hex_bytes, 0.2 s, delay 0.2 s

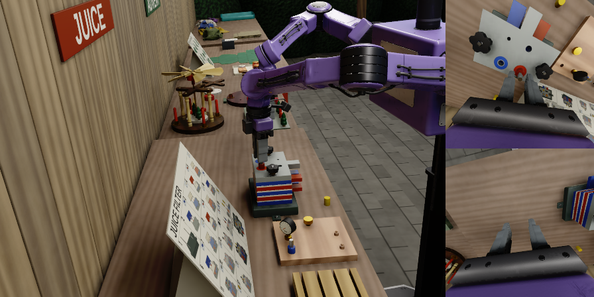R 121 516 1458, -1 100 0, 1 0 -100, 38. L 64 536 1160, -2 100 -1, 27 0 -96, 24. Base. Camera 1548, -3 40 92, 100 8 0

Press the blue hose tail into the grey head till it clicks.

80080080080080080099C7C69FF7F97FB7FE718B78800800800
